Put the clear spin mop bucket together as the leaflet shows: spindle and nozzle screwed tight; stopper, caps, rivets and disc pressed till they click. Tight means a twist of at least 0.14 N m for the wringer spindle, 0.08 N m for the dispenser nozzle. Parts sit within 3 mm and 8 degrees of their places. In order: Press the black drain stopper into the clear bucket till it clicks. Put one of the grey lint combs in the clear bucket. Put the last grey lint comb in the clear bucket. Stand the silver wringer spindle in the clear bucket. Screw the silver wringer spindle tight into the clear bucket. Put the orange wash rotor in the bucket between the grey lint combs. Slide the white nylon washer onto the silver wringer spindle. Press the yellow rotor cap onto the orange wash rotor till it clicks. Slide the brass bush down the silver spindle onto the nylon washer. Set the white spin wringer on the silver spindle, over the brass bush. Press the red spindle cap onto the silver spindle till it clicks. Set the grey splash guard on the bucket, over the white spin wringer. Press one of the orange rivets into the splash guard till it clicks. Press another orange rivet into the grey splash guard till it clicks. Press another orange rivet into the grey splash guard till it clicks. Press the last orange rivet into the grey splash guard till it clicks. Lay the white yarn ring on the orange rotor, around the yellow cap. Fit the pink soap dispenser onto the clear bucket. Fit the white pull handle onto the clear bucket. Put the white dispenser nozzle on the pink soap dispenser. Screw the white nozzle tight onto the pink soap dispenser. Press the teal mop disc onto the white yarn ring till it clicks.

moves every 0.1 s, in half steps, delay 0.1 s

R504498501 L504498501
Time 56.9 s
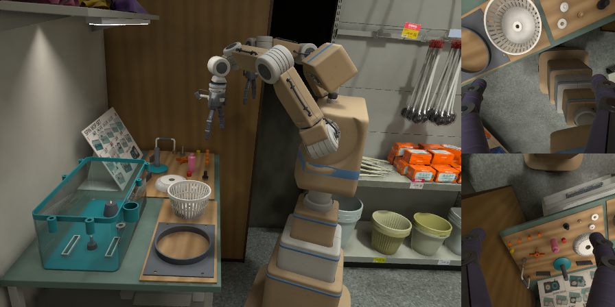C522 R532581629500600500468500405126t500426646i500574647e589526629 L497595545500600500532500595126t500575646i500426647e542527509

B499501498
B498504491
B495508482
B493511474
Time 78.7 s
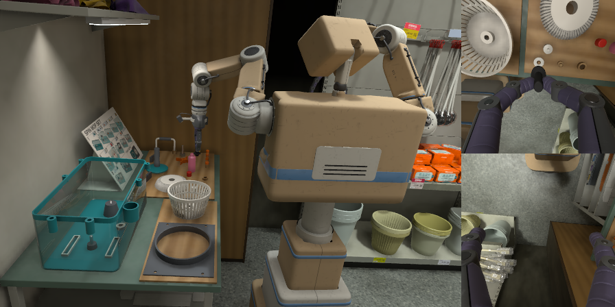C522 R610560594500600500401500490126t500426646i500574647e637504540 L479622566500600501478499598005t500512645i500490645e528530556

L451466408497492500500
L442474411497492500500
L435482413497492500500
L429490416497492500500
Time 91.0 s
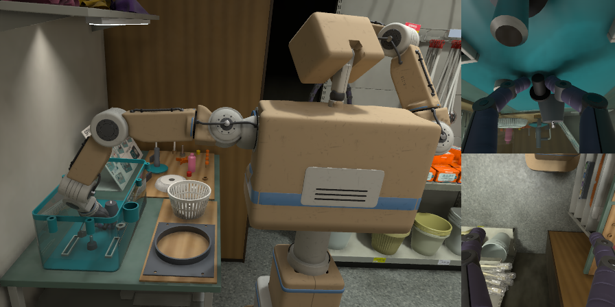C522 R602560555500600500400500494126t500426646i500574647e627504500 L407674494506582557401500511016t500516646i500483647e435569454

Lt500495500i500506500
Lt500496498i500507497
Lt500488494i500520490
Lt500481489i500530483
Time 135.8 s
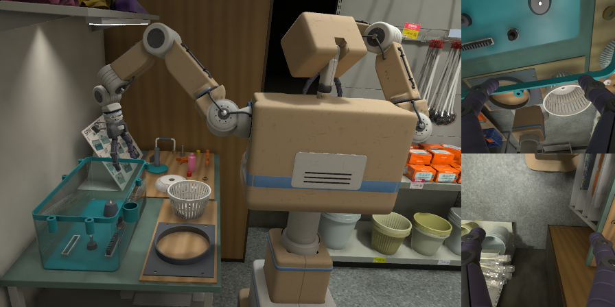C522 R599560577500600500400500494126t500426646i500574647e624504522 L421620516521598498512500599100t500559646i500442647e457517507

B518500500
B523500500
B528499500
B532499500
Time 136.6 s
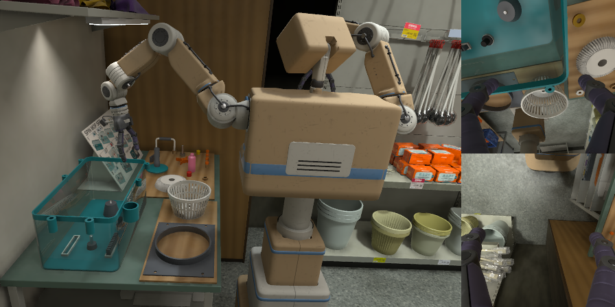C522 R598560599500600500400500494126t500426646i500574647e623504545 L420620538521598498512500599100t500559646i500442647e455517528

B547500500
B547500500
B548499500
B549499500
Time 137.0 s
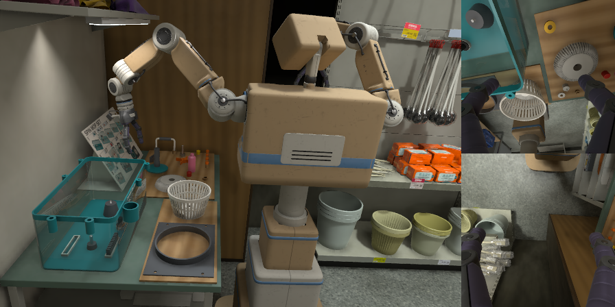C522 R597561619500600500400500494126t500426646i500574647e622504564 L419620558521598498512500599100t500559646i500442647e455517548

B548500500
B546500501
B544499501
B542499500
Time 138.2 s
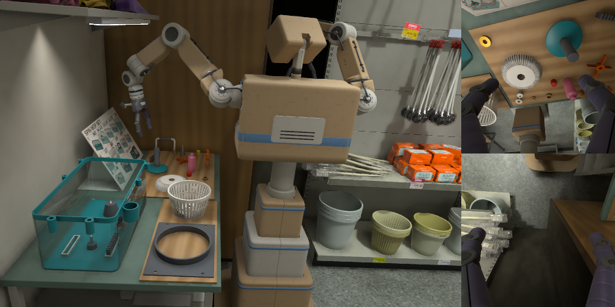C522 R595560665500600500400500494126t500426646i500574647e620503611 L417620604521598498512500599100t500559646i500442647e452517595

hold
hold
L503506515500502503500t500502500i500498500
L504520537501504506500
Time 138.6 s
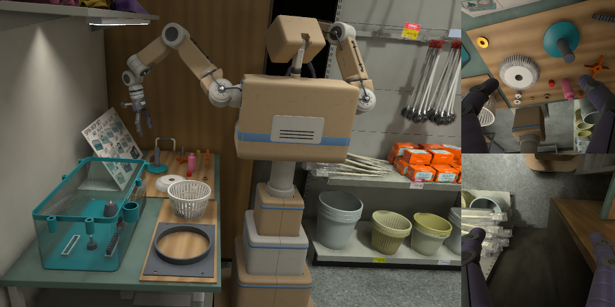C522 R594560667500600500400500494126t500426646i500574647e620503612 L416620606522598498512500599100t500559646i500442647e452517596

L503538557501506508500i500498500
L503554569502506510500
L502562574502508510500
L503562572502508510500
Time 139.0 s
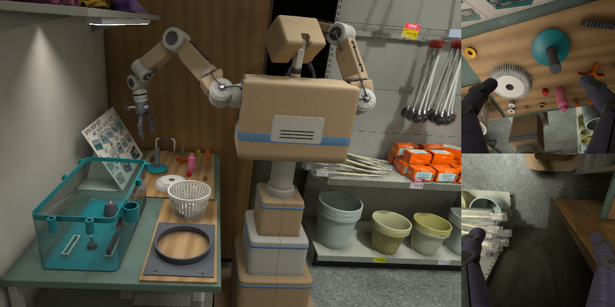C522 R595560667500600500400500494126t500426646i500574647e620504613 L416626615517598497515500599104t500561646i500440647e452522603

L503560572504508511500
L503560575505508512500
L503560575505508512500e514570558
L503562575504508511500e520584563
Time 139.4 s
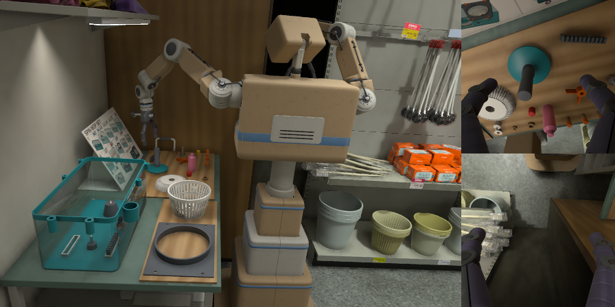C522 R594560667500600500400500494126t500426646i500574647e620503613 L416642633510599497521501598104t500561646i500440647e451534614

L504562573504508511500e521588556
L504558568505506509500e515588541
L503550549505506507500e510576526
L502544533503504505500e503564515
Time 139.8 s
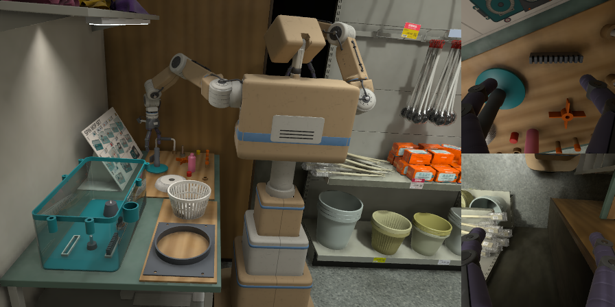C522 R594560667500600500400500494126t500426646i500574647e620503613 L416655649503600498526501596104t500561646i500440647e456551625

L503524515e501538506
hold
hold
hold
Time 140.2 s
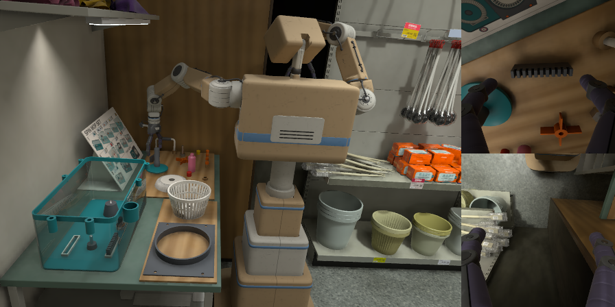C522 R594560667500600500400500494126t500426646i500574647e620504612 L415662653500600499528500596104t500561646i500440647e456559627

hold
hold
L500508503502500501500
L501522506e496540499
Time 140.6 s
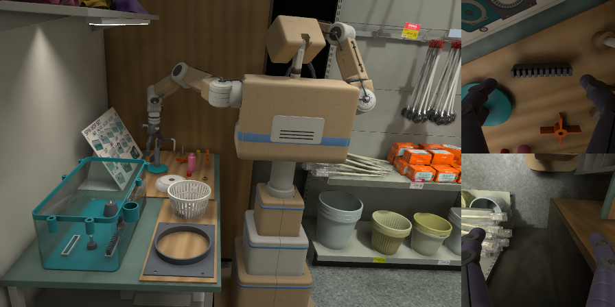C522 R595560667500600500400500494126t500426646i500574647e620504612 L416662653500600500528500596104t500561646i500440647e456559627

L502532504e494550498
L503534500e494550495
L504524498e497538495
L503512497e497526495
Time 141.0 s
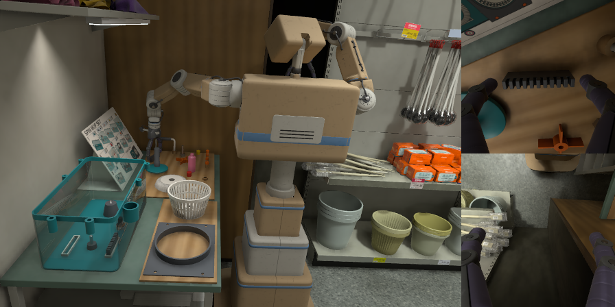C522 R594560667500600500400500494126t500426646i500574647e620503613 L415670654500600500528500596104t500561646i500440647e456567627

L504502498
L503498497
hold
hold
Lt500494500i500504500
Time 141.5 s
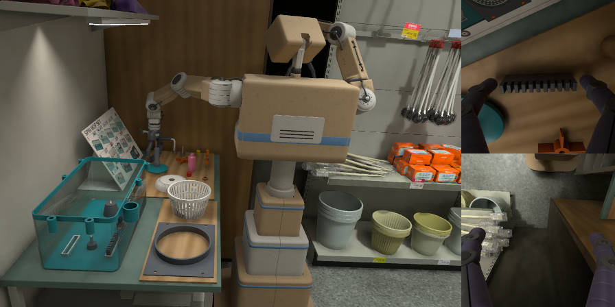C522 R595560667500600500400500494126t500426646i500574647e620503613 L415671655500600500528500596104t500561646i500440647e456570627

hold
Li500505500
Li500505500
Lt500499500i500505500
Lt500504500i500505500
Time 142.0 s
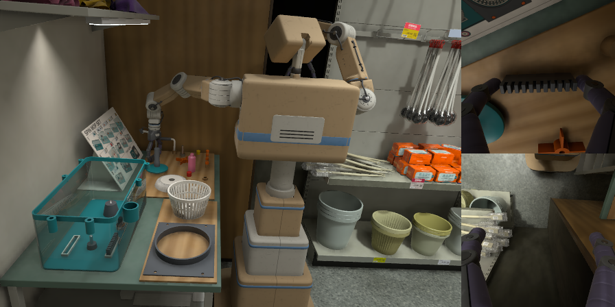C522 R595560667500600500400500494126t500426646i500574647e620503613 L415671655500600500528500596093t500555646i500445647e456570627

Lt500504500i500505500
Li500505500
Li500505500
Li500505500
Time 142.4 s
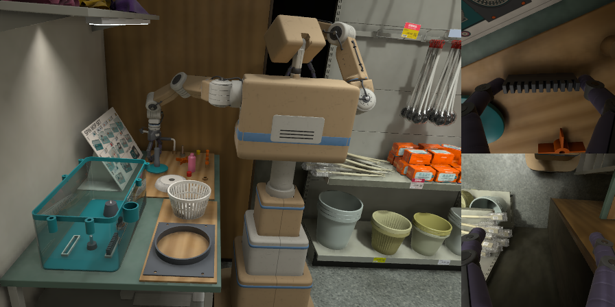C522 R594560667500600500400500494126t500426646i500574647e620503613 L415671655500600500528500596091t500558646i500451647e456570627

Li500505500
Li500501500
Lt500491500i500506500
Lt500486500i500512499
Lt500484500i500518498
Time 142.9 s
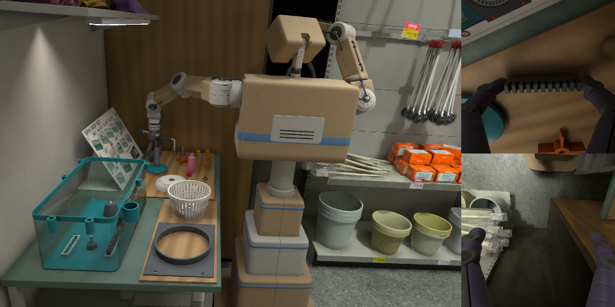C522 R594560667500600500400500494126t500426646i500574647e620503613 L415671655500600500528500596086t500557646i500454647e456570627

Li500519498
L502482491500494500500i500521498
L497458482500482500500t500486500e503478505
L493438468500464500500i500520498e509464508
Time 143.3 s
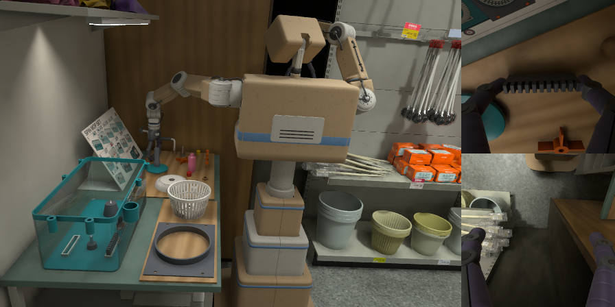C522 R594560667500600500400500494126t500426646i500574647e620503613 L415669654500600500525500597085t500555646i500454646e456569627

L486428455500448500500e503444503
Re495504503 L484426448500438500500e496434492
L482424444498434499500
L482424444498434499500
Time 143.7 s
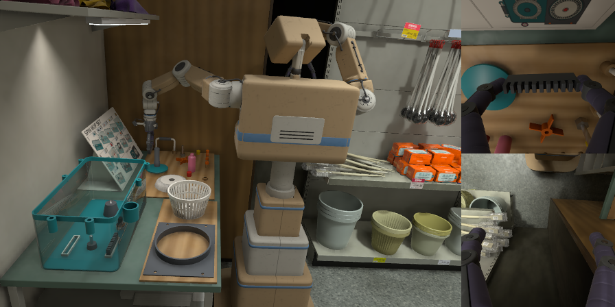C522 R595560667500600500400500494126t500426646i500574647e620504612 L412656646499600501492499600085t500555646i500454646e458557628

L483426442498434499500
L482426444500434500500
L482426444498434499500
L483426445498436499500
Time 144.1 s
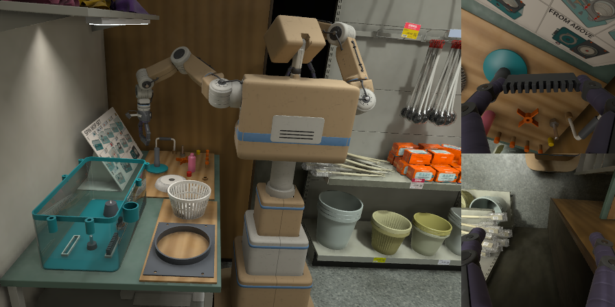C522 R595560667500600500400500494126t500426646i500574647e620504612 L407639633499600501441499581085t500555646i500454646e456542623

L480426445497436500500
L480426445497436500500
L482428446500436500500
L484432448500440500500
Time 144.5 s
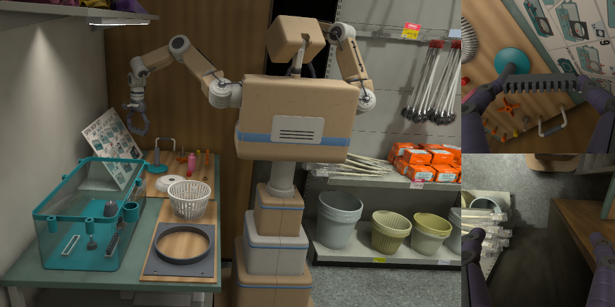C522 R595560667500600500400500494126t500426646i500574647e620504612 L403624622499600500411499545085t500555646i500454646e455530615

L485438452498446499500
L490456468498464499500
L496478486500484500500
L501494496
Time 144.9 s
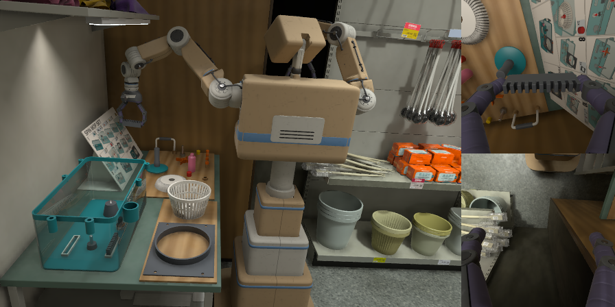C522 R595560667500600500400500494126t500426646i500574647e620504613 L400614614500600500401500512085t500555646i500454646e455521606

hold
hold
hold
hold
B496500500
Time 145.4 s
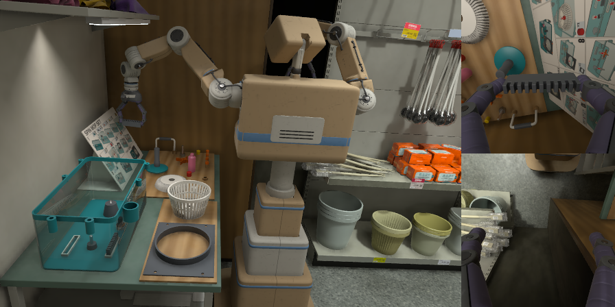C522 R595560667500600500400500494126t500426646i500574647e620504613 L400614614500600500401500512085t500555646i500454646e455521606

B487500500
L502496494500500500500 B477500500
B467500500
L504494493 B459500499
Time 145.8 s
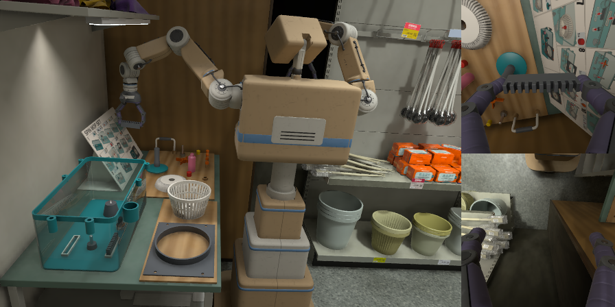C522 R595561663500600499400500494126t500426646i500574647e620503607 L400614609500600500401500512085t500555646i500454646e455521600

B451500499
B444500500
B439500500
B433501500
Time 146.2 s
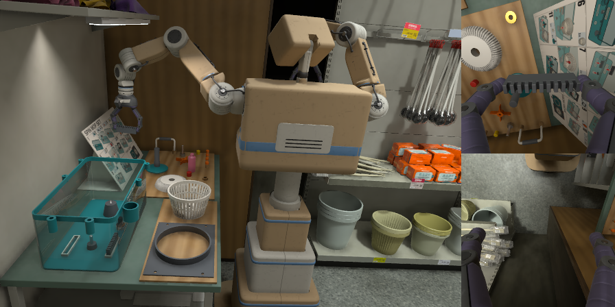C522 R596560639500600500400500494126t500426646i500574647e622503587 L401614586500600500401500512085t500555646i500454646e456521581

B431501499
B430500499
B428500500
B431500500
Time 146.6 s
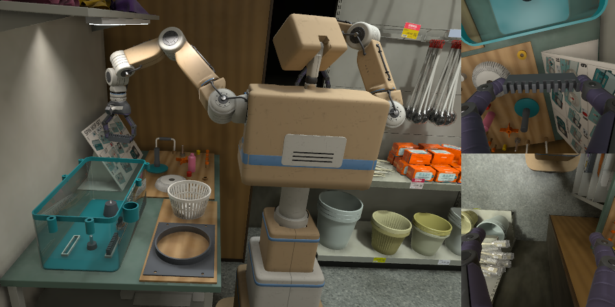C522 R598560609500600500400500494126t500426646i500574647e623504558 L403614556500600500401500512085t500555646i500454646e458521552

B433500499
B436500499
B441500500
B448500500
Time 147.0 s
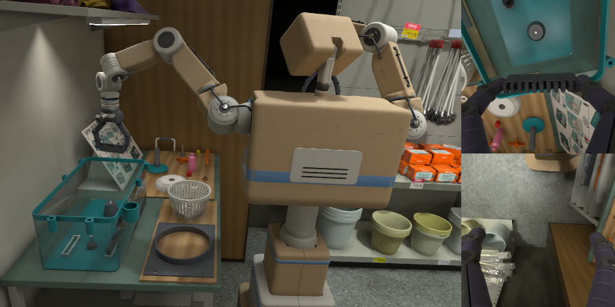C522 R600560582500600500400500494126t500426646i500574647e625504530 L405614529500600500401500513085t500555646i500454646e460521524

B456501500
B465501500
B474500500
B483500500
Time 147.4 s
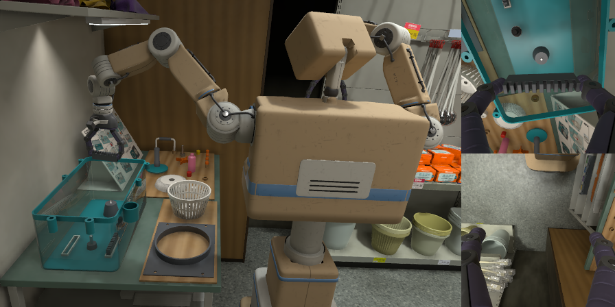C522 R601560564500600500400500494126t500426646i500574647e625504512 L406614512500600500401500513085t500555646i500454646e460521505

hold
hold
hold
hold
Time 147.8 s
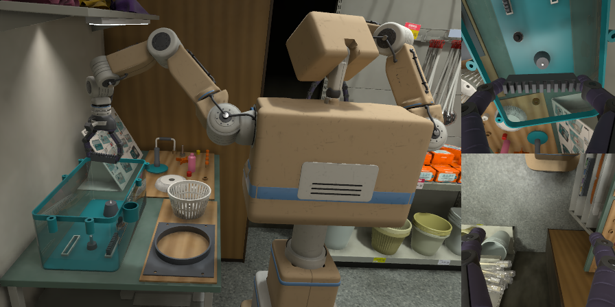C522 R601561562500600500400500494126t500426646i500574647e626504507 L406614509500600500401500513085t500555646i500454646e461521501

hold
L498510480500482500500
L491526467500462500500
R501500498 L484544456500448500500
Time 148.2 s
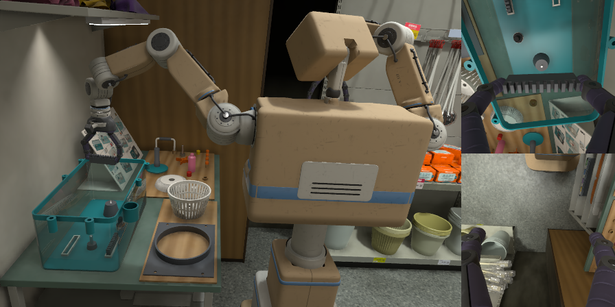C522 R601560561500600500400500494126t500426646i500574647e626503507 L405616507500600500400500504085t500555646i500454646e460522500

L482556449500438500500
L482562446500436500500
L482564444500432500500
L482562444500432503500
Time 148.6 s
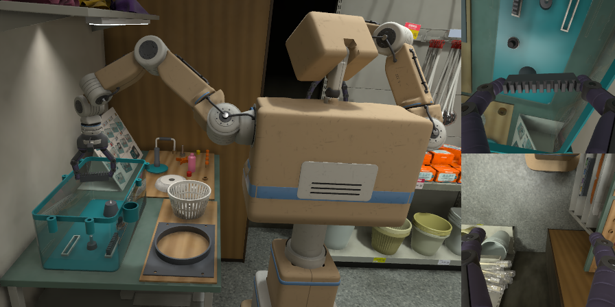C522 R601560562500600500400500494126t500426646i500574647e626504507 L401628497501600500408501460085t500555646i500454646e453527496

L481560448500436503500
L482562446500434500500
L480562445500434500500
L480564445500434503500
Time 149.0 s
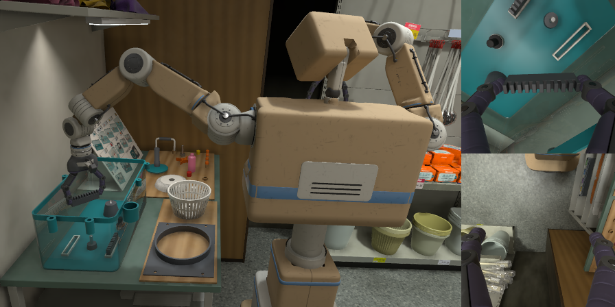C522 R601560562500600500400500494126t500426646i500574647e626504507 L397642485501600500438501421085t500555646i500454646e444535488

L482562446500436503500
L483564445500434500500
L482560449500438500500
L486556457500448503500
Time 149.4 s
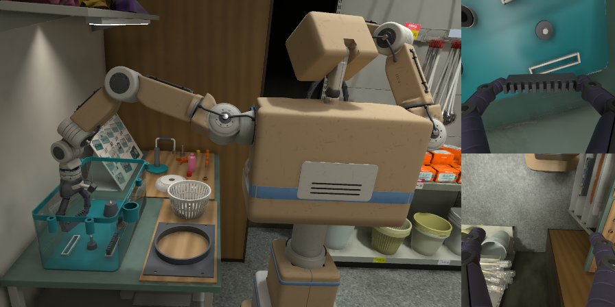C522 R601560562500600500400500494126t500426646i500574647e626504507 L393655476501600501476501403085t500555646i500454646e437546478

L490550468500462503500
L496528483499482502500
L501508493499494502500
hold
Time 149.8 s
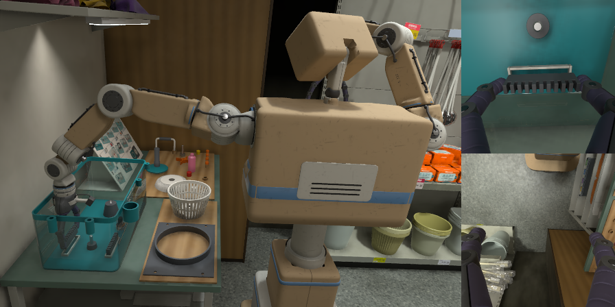C522 R601560561500600500400500494126t500426646i500574647e626504507 L390666469501600500504500400085t500555646i500454646e434555471

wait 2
L503496497
hold
L504496495
hold
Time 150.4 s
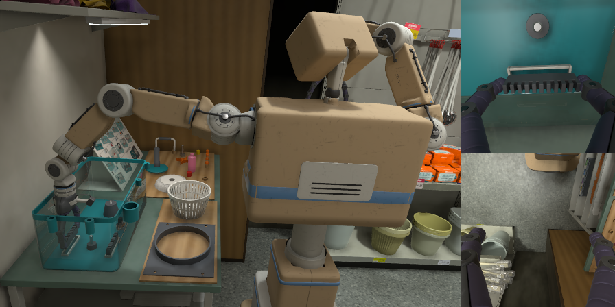C522 R601560562500600500400500494126t500426646i500574647e626504507 L390666469500600500504500400085t500555646i500454646e434555471

hold
hold
L503498500
L502502501
L499506502
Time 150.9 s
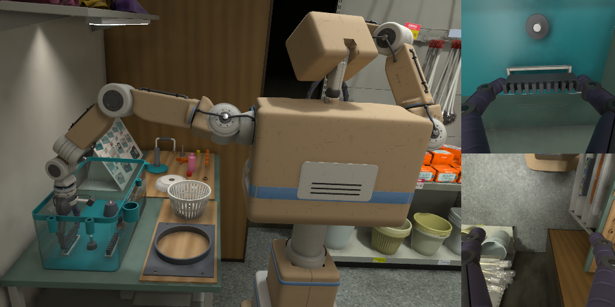C522 R601560562500600500400500494126t500426646i500574647e626504507 L390666469500600500504500400085t500555646i500454646e434555471

L499506502
L502506501
L504506498
L504508498
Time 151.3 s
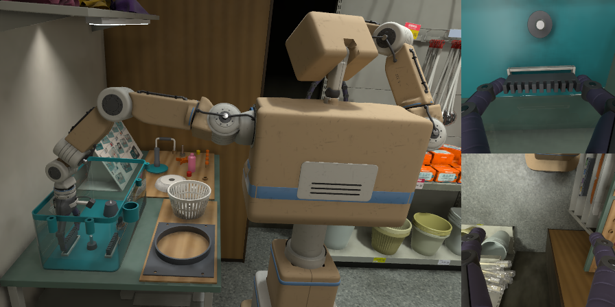C522 R601560562500600500400500494126t500426646i500574647e626504507 L390668470500600500504500400085t500555646i500454646e434557471

L503508500
L503508497
L503506497
L503506497
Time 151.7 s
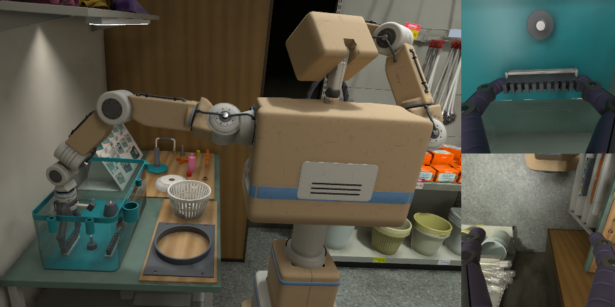C522 R601560562500600500400500494126t500426646i500574647e626504507 L390671470500600500504500400085t500555646i500454646e434559470

hold
L503498497
hold
L504496498
Lt500489501i500516499
Lt500496501i500506500
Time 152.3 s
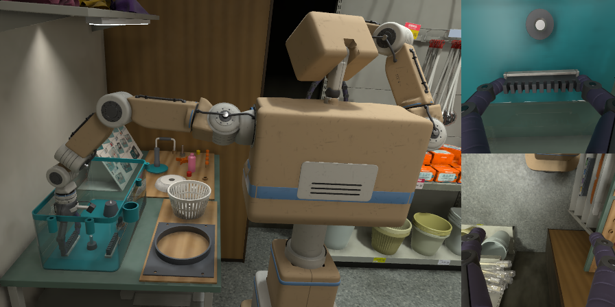C522 R601561562500600500400500494126t500426646i500574647e626504507 L390672470500600500504500400086t500556646i500453646e434561469

Lt500501500i500499500
Lt500503500i500497500
Lt500504500i500495500
Lt500507500i500488500
Lt500502500i500491500
Lt500499500
Lt500497500
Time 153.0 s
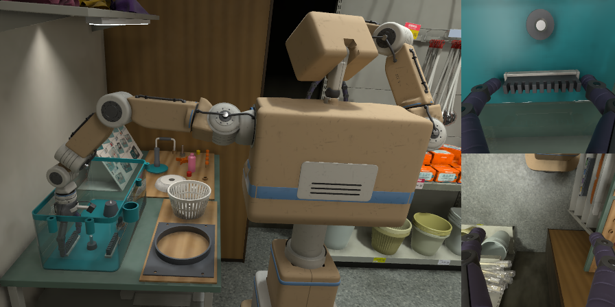C522 R601561562500600500400500494126t500426646i500574647e626504507 L390672470500600500504500400102t500562646i500443647e434561469

Lt500498500
L504492498
L506468499
L508438499501502498500
L513412500501506498500
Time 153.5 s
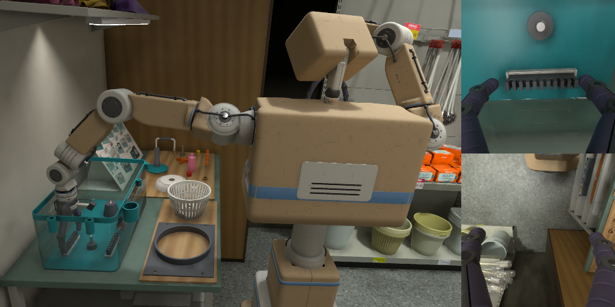C522 R601561561500600500400500494126t500426646i500574647e626504507 L390670470500600500504500400100t500559646i500442647e434558470

L518398500500510500500
L523394506500510500500
L527392512501512498500
L535396521500514497500
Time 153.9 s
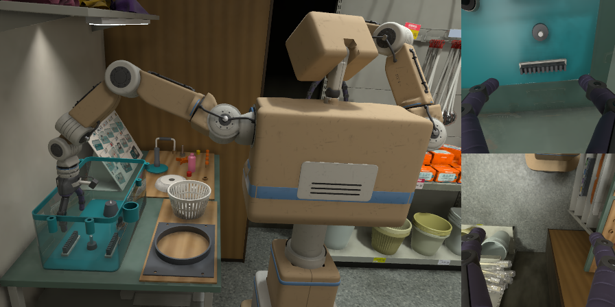C522 R601561562500600500400500494126t500426646i500574647e626504507 L394648471499600501498501400100t500559646i500442647e438541476

L543404530500514497500
L554414542498512499500
L560426550498512499500
L567438560500514497500
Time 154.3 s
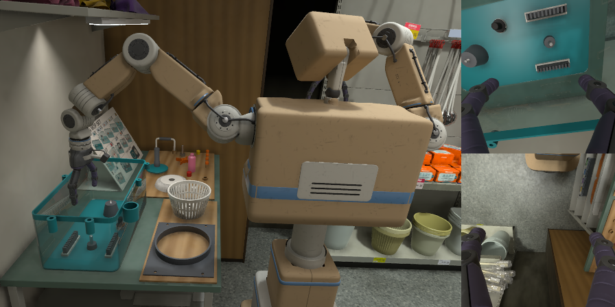C522 R601561562500600500400500494126t500426646i500574647e626504507 L403629479499600500489500401100t500559646i500442647e449524483

L572454567500514497500
L574468571501514498500e559464535
L576478575501512498500e556472536
L576486575500512497500e552480538
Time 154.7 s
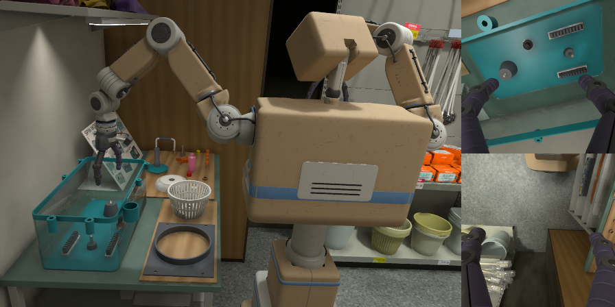C522 R601561562500600500400500494126t500426646i500574647e626504507 L417621494499600501479501402100t500559646i500442647e462514492

L576492575498514499500e551486539
L576496578500514500500e552492538
L576498578501512498500
L576500575501512498500
